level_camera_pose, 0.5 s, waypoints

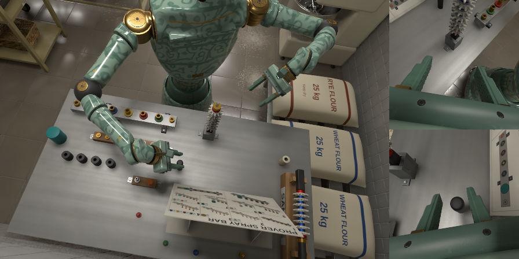R 1 918 280, 70 71 9, 12 1 -99, 41. L 296 794 511, -65 70 -29, -40 1 91, 70. Base. Camera 1029, 6 91 41, 100 -6 0
R500730320570571509512501401041 L574699378435570471460501591070 B500500500

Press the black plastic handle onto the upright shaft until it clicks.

R500743320569571509512501401041
